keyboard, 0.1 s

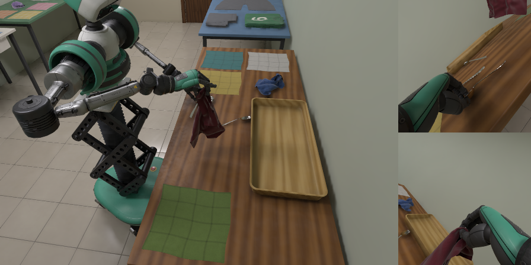R 0 538 849, 60 76 23, 71 -65 27, 0, tips 17 46 121, 21 57 126, 4 50 123, -12 49 122, -27 87 110. L -50 875 1288, 36 91 -19, -80 40 44, 0, tips 16 -43 124, 21 -55 126, 4 -54 125, -12 -57 122, -28 -51 109. Base. Camera 1680, -2 66 75, 100 3 0

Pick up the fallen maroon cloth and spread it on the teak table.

-
